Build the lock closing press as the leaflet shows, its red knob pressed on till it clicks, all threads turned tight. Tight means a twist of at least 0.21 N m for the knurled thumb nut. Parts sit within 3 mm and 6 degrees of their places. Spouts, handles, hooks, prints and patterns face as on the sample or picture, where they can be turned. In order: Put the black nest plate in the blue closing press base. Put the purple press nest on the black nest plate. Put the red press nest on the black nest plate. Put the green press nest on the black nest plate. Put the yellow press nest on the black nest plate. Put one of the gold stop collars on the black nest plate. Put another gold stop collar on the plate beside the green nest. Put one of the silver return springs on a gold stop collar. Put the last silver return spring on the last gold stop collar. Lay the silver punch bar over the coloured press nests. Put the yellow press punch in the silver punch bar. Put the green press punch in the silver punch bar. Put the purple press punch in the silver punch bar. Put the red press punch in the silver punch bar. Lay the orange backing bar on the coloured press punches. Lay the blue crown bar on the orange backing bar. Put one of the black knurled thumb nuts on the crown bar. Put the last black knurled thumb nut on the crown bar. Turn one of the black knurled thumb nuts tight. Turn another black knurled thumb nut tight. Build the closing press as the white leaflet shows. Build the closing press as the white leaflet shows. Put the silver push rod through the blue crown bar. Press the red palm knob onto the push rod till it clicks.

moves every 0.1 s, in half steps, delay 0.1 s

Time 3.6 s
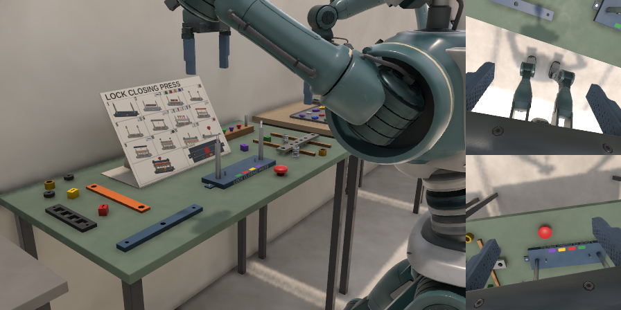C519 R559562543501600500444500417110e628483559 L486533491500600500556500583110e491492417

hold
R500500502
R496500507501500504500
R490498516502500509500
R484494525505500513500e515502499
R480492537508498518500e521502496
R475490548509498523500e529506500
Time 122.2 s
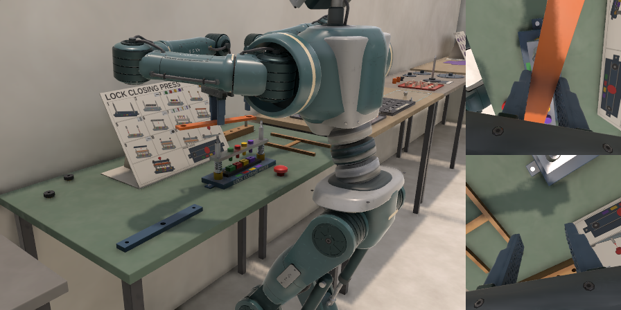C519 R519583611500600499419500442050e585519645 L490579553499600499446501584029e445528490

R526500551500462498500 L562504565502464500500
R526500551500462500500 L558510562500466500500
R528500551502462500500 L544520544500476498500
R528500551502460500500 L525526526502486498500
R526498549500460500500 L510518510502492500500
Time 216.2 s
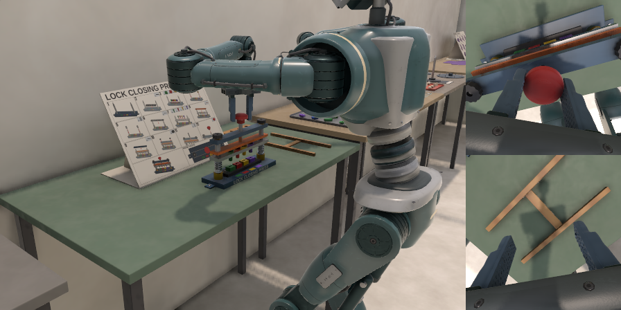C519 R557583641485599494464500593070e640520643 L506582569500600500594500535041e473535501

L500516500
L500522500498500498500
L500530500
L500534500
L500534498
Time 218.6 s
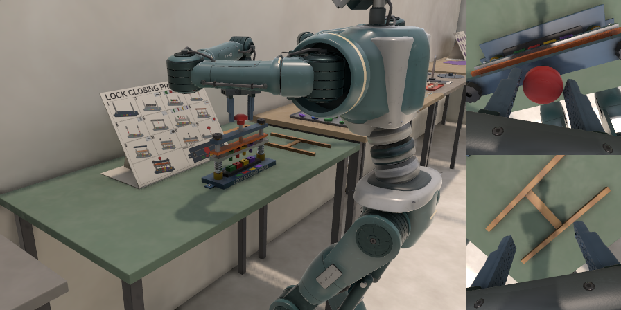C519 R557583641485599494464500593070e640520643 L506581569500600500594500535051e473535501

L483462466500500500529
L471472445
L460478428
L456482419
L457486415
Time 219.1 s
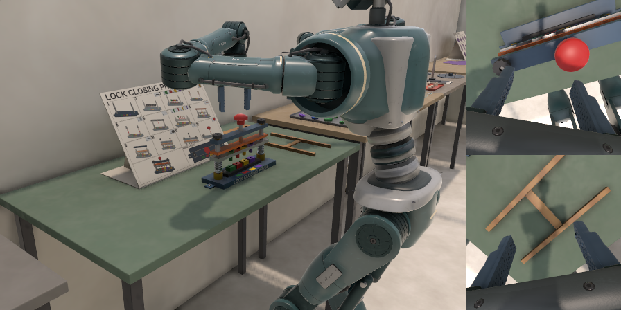C519 R557583641485599494464500593070e640520643 L499571557500600500594500535072e470531489

L457486415
L457486415
L457486417e517496403
L459486424
L468490440
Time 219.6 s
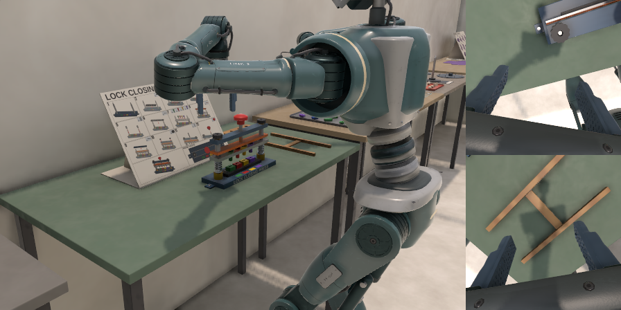C519 R557583641485599494464500593070e640520643 L487567533500600500594500535080e472531461

L476494458
L488496479
hold
L500500500
hold
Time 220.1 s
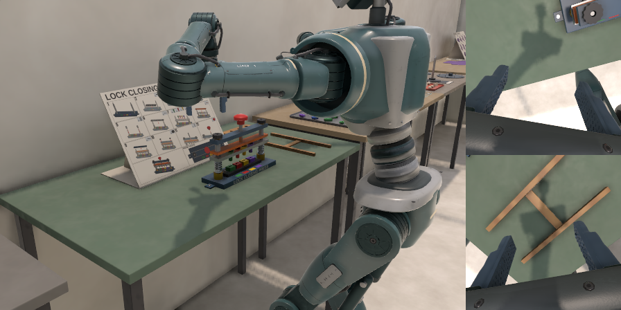C519 R557583641485599494464500593070e640520643 L482565523500600500594500535080e476531451

hold
hold
hold
hold
hold
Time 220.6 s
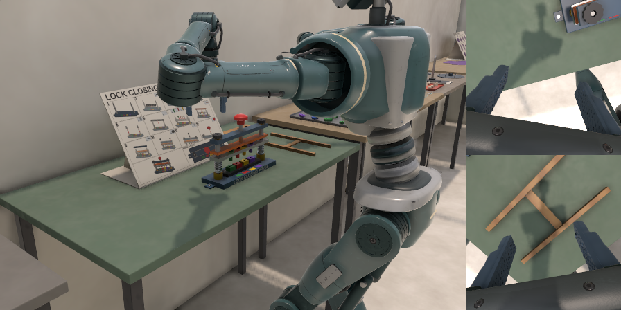C519 R557583641485599494464500593070e640520643 L482565523500600500594500535080e476531451

hold
hold
hold
hold
hold
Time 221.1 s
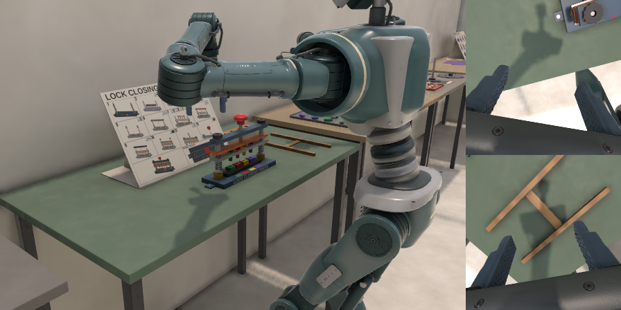C519 R557583641485599494464500593070e640520643 L482565523500600500594500535080e476531451

done
